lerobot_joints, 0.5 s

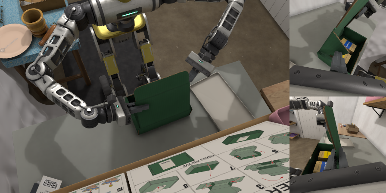R joints 82 48 -78 81 -24 57 -98, 528 -96 984, 6 98 -20, 93 2 37, 8. L joints 106 59 -100 110 -63 38 -23, 489 104 953, 36 -74 -57, -90 -43 -1, 0. Torso joints 269. Base. Camera 859 -235 1821, -39 17 -90, 37 93 1
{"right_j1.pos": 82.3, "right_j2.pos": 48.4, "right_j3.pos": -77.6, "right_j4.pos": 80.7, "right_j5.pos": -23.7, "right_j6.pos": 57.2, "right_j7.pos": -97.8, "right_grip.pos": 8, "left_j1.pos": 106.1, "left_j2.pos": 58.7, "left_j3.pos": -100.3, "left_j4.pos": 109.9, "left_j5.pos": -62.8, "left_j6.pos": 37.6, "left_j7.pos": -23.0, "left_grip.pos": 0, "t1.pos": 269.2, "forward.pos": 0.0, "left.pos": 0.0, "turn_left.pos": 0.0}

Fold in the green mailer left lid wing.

{"right_j1.pos": 72.3, "right_j2.pos": 56.0, "right_j3.pos": -71.5, "right_j4.pos": 95.7, "right_j5.pos": -27.4, "right_j6.pos": 46.4, "right_j7.pos": -118.1, "right_grip.pos": 4, "left_j1.pos": 106.5, "left_j2.pos": 63.5, "left_j3.pos": -107.7, "left_j4.pos": 120.4, "left_j5.pos": -79.7, "left_j6.pos": 26.4, "left_j7.pos": -6.4, "left_grip.pos": 0, "t1.pos": 269.2, "forward.pos": 0.0, "left.pos": 0.0, "turn_left.pos": 0.0}
